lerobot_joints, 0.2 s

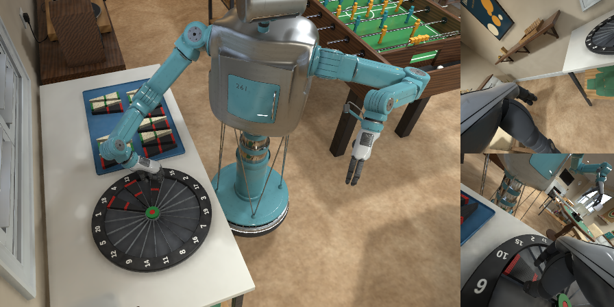R joints 46 31 -26 66 77 -102 -96, 481 -274 61, -1 0 -100, -34 94 0, 21, tips 15 22 124, 15 72 125, 6 43 68. L joints -52 70 72 140 72 -73 33, 353 400 271, 0 0 -100, -100 0 0, 96, tips 15 12 123, 21 -106 124, 4 -106 125. Torso joints 303. Base. Camera 1184 243 1149, -64 -20 -74, -32 95 3
{"right_j1.pos": 46.3, "right_j2.pos": 31.3, "right_j3.pos": -25.9, "right_j4.pos": 66.4, "right_j5.pos": 76.8, "right_j6.pos": -101.6, "right_j7.pos": -96.5, "right_grip.pos": 22, "right_thumb_x.pos": 14.9, "right_thumb_y.pos": 21.7, "right_thumb_z.pos": 124.3, "right_index_x.pos": 15.0, "right_index_y.pos": 72.4, "right_index_z.pos": 125.4, "right_middle_x.pos": 6.3, "right_middle_y.pos": 43.4, "right_middle_z.pos": 67.5, "left_j1.pos": -52.3, "left_j2.pos": 70.3, "left_j3.pos": 72.0, "left_j4.pos": 140.1, "left_j5.pos": 72.3, "left_j6.pos": -72.9, "left_j7.pos": 32.7, "left_grip.pos": 100, "left_thumb_x.pos": 15.1, "left_thumb_y.pos": 12.0, "left_thumb_z.pos": 123.1, "left_index_x.pos": 21.2, "left_index_y.pos": -105.7, "left_index_z.pos": 124.2, "left_middle_x.pos": 4.1, "left_middle_y.pos": -106.2, "left_middle_z.pos": 125.3, "t1.pos": 303.0, "forward.pos": 0.0, "left.pos": 0.0, "turn_left.pos": 0.0}

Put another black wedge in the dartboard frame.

{"right_j1.pos": 39.1, "right_j2.pos": 41.5, "right_j3.pos": -21.3, "right_j4.pos": 79.8, "right_j5.pos": 84.3, "right_j6.pos": -100.7, "right_j7.pos": -87.6, "right_grip.pos": 23, "right_thumb_x.pos": 15.0, "right_thumb_y.pos": 21.0, "right_thumb_z.pos": 124.3, "right_index_x.pos": 15.1, "right_index_y.pos": 72.6, "right_index_z.pos": 125.4, "right_middle_x.pos": 6.3, "right_middle_y.pos": 43.4, "right_middle_z.pos": 73.5, "left_j1.pos": -52.4, "left_j2.pos": 70.3, "left_j3.pos": 71.8, "left_j4.pos": 140.1, "left_j5.pos": 72.1, "left_j6.pos": -72.7, "left_j7.pos": 32.8, "left_grip.pos": 100, "left_thumb_x.pos": 15.1, "left_thumb_y.pos": 12.0, "left_thumb_z.pos": 123.1, "left_index_x.pos": 21.2, "left_index_y.pos": -105.7, "left_index_z.pos": 124.2, "left_middle_x.pos": 4.1, "left_middle_y.pos": -106.2, "left_middle_z.pos": 125.3, "t1.pos": 304.2, "forward.pos": 0.0, "left.pos": 0.0, "turn_left.pos": 0.0}
